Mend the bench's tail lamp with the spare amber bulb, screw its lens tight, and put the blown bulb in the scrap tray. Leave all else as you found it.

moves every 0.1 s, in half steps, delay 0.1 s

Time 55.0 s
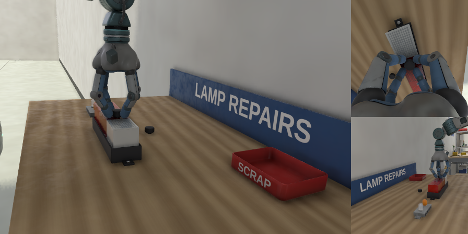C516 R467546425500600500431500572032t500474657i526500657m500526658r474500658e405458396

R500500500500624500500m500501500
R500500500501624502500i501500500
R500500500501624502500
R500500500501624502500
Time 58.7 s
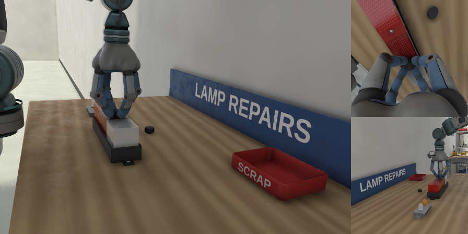C516 R467547425500600500576500434021t500480656i520500657m500520657r480500657e401458405

R500494500500376500500e509500475
R500494500500376500500
R500494500500378500500
R500494500500378500500
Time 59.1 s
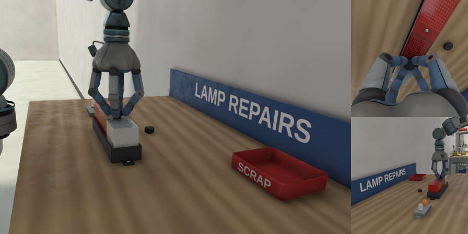C516 R467546425500600500598500517021t500480656i520500657m500520657r480500657e403458401

R500494500500378500500
R500494500500376500500
R500494500500376500500
R500492500500378500500
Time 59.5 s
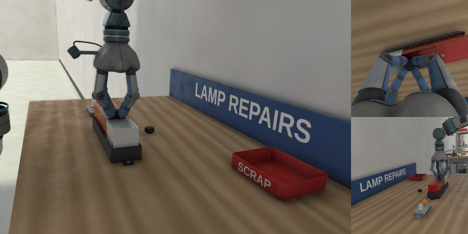C516 R467546425500600500549500587021t500480656i520500657m500520657r480500657e403458398

R500492500500378500500
R500492500500378500500
R500492500500376500500
R500492500499376498500
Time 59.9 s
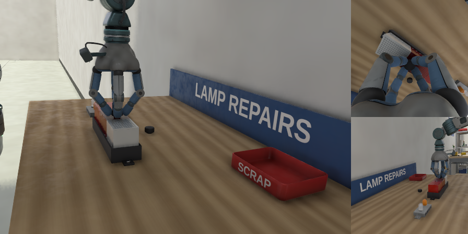C516 R467546425500600500475500597021t500480656i520500657m500520657r480500657e404458397

R500492500499378498500
R500492500500378500500
R500492500500386500500
R500492500500426500500
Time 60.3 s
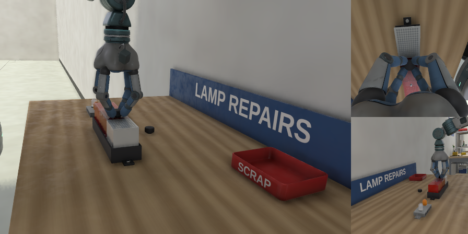C516 R467546425500600500409500542021t500480656i520500657m500520657r480500657e405458395

R500492500501470497500
hold
hold
R500496500500504500500t500513494i478500488m500478488r522500488
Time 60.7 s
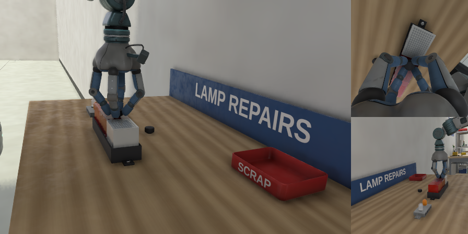C516 R467546425500600500400500498021t500480656i520500657m500520657r480500657e405458395

R500498500500508500500t500504498i492500496m500492496r508500496
R500498500500518500500t500499500i501500500m500501500r499500500
R500498500500536500500t500497500i503500500m500503500r497500500
R500500500500572500500t500496500i504500500m500504500r496500500
